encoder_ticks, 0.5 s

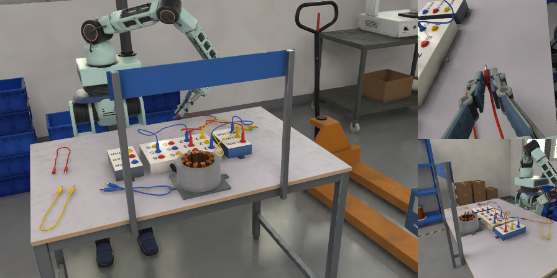R joints -47 70 34 92 -59 90 1, 274 285 885, 31 -73 -61, -92 -38 0, 11. Torso joints 451. Base. Camera 1983 -203 1546, -86 31 -41, 35 94 -3
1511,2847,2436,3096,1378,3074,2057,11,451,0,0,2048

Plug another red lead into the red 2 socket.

1642,2636,2522,3189,1443,3082,1961,5,451,0,0,2048
